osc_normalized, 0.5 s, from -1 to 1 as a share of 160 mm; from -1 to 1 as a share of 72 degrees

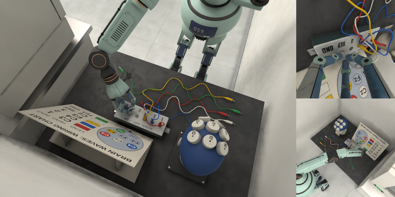R 655 -166 78, 32 51 -80, 45 66 60, 8, tips 0 -18 147, 9 4 145, -8 4 144. Base. Camera 897 37 839, -39 -17 -91, -39 92 -1

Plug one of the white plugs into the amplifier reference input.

[-0.066, -0.081, 0.211, -0.023, 0.015, 0.000, 0.65, 0.000, 0.000, 0.000, 0.165, 0.086, 0.078, -0.168, 0.085, 0.075, 0.000, 0.000, 0.000]
